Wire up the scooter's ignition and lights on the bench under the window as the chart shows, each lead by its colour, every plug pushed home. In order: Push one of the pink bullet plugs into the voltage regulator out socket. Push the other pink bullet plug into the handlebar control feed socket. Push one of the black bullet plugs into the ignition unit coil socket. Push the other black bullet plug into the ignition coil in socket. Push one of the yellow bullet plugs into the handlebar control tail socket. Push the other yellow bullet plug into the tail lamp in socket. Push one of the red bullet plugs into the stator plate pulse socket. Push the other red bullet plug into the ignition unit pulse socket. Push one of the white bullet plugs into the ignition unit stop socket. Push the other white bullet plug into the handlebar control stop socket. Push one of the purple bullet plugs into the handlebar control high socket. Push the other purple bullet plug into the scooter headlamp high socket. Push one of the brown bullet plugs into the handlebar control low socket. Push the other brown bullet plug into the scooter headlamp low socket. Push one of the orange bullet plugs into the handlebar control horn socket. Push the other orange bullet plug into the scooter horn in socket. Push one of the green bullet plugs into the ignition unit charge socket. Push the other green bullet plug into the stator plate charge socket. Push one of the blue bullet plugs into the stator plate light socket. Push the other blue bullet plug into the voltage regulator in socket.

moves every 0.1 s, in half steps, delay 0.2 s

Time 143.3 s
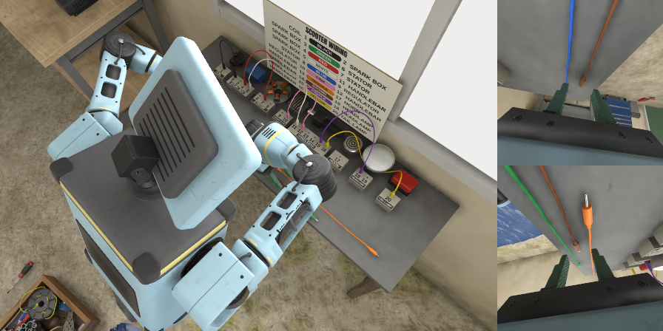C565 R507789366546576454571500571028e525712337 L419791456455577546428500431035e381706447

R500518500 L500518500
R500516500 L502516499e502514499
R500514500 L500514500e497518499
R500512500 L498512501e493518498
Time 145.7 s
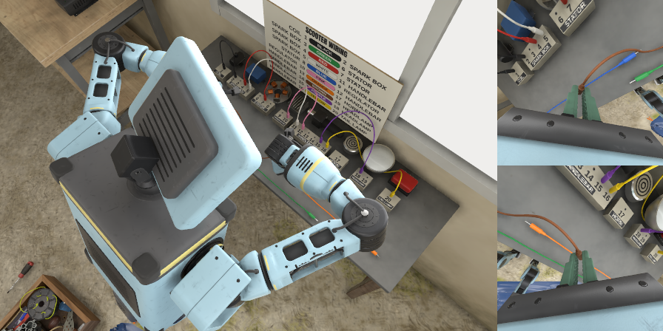C565 R521772369528594518596472501010e550702295 L459774432519594528497529404010e381707447

R561468496560538505500 L620468438496462439500e580538490
R561466496560538505500 L619464441496462439500e588544483
R554470496553534505500 L605470449496466446500e586546477
R546476497545528504500 L587476458497472454500e576544475
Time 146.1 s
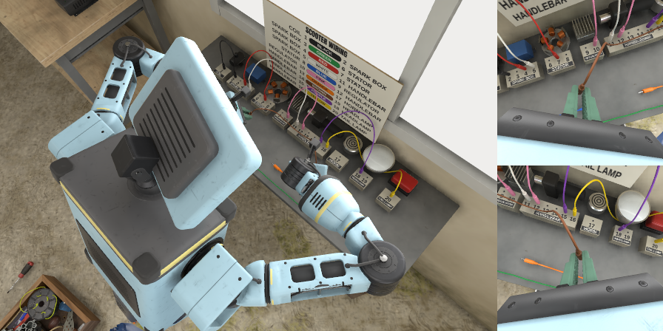C565 R534765368535580549591483463010e553708273 L484766419550580534536517408010e398714445

R530482499529518502500 L554482473498482468500e548528481
R514492499513508501500 L527492487500492483500
R504498500504502500500 L509498496
R500500500
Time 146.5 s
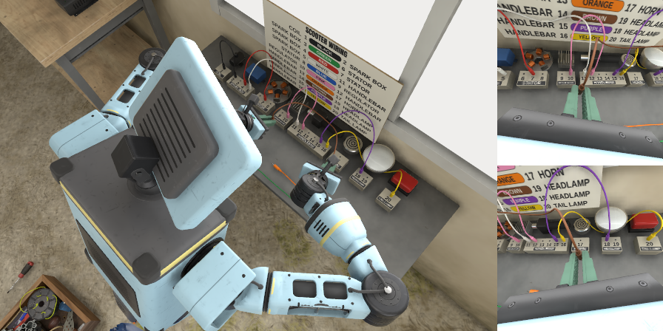C565 R542761368542565563583499445010e552712264 L500761410564565542554501416010e409720441

hold
hold
hold
hold
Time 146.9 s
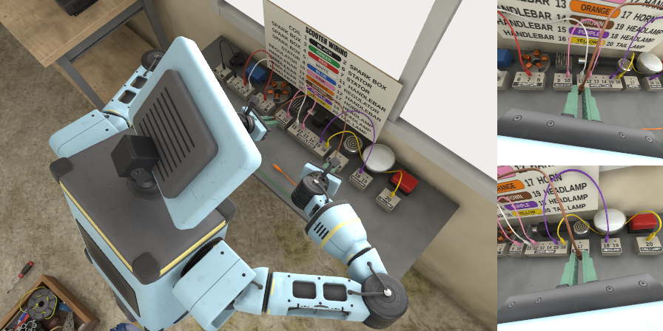C565 R543760367543564564583500444010e552712264 L500761410565564542554500416010e409721441

hold
hold
hold
B500496500
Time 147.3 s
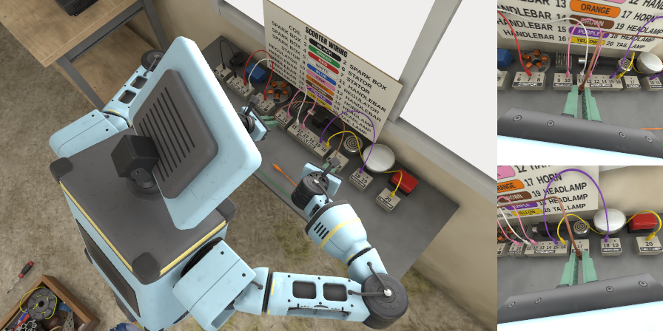C565 R543761367543564564583500444010e552712264 L500761410565564542554500416010e409721441

B499489500
B499481500
B499474500
B499470500
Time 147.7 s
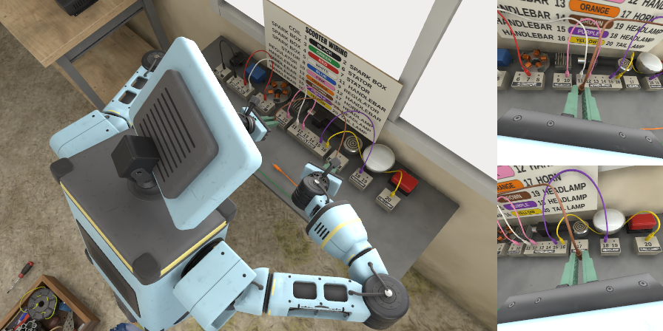C565 R544760366543565563583500444010e555712261 L502761409565564542554500416010e412721438

B499468500
B498469500
B498472500
B499476500
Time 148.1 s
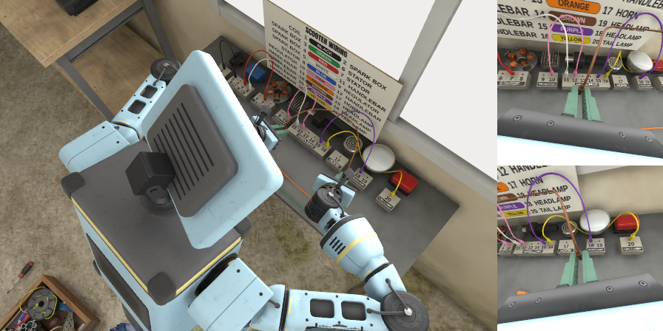C565 R553761356542564564583500444010e564712251 L511761398565564542554500416010e421721428

B500482500
B500490500
hold
hold
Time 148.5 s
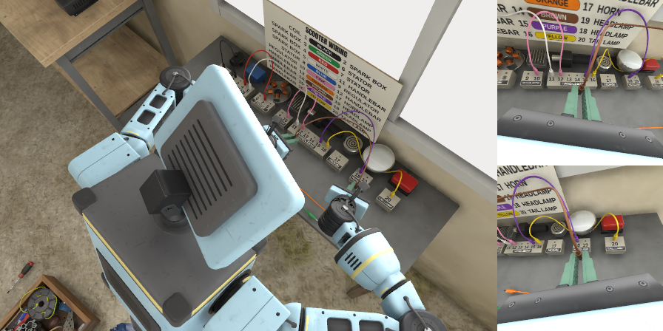C565 R559761349542564564583500444010e569712246 L517761391565564542554500416010e426721422

hold
hold
hold
hold
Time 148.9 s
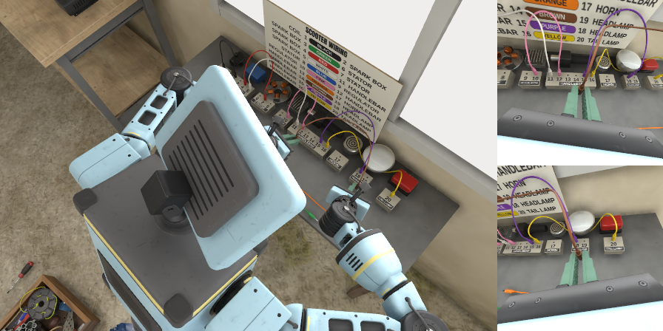C565 R559760349543565563583500444010e569712245 L517761392565564542554500416010e426721422

hold
R501504504 L503504503
R508510510 L509508507
R522524524 L523524521
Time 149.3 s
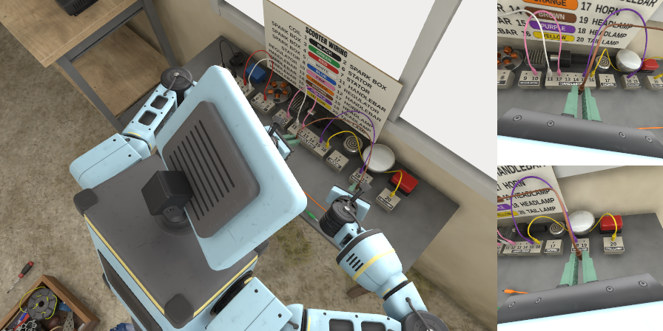C565 R560761349543564564583500444010e569712245 L517761391565564542554500416010e426721422

R534540538 L539540534
R543552550 L550552545e513518490
R548556557 L556554549e519516488
R544554554 L552552546e521518488
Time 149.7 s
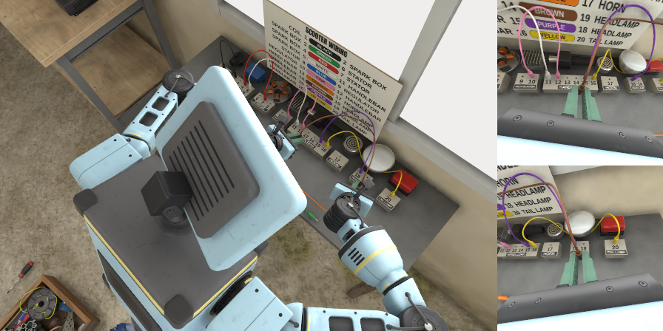C565 R565767355542565563583500444010e569716251 L524768397564564542554500416010e428724420

R537546546 L545546538e520518486
R524530529 L530528527
R514514514 L515512511
L505506502498500501500
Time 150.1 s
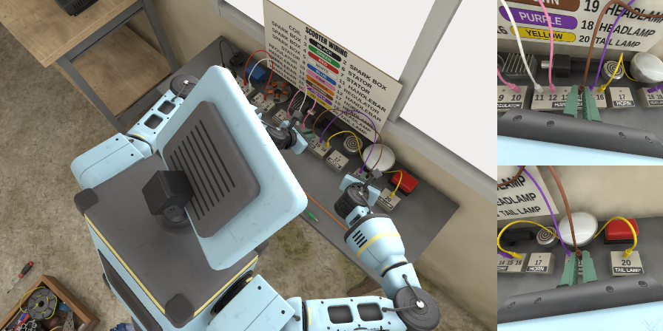C565 R573777365542565563583500444010e569719258 L534778405564564542555500416010e432727418

hold
hold
hold
hold
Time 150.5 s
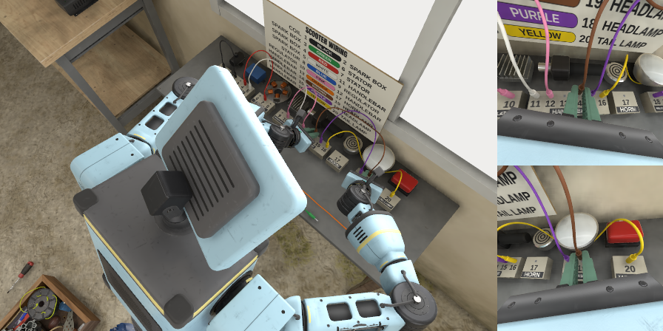C565 R575778367542564564583500444010e569720260 L536779406564565541554500416010e433728417

hold
hold
hold
hold
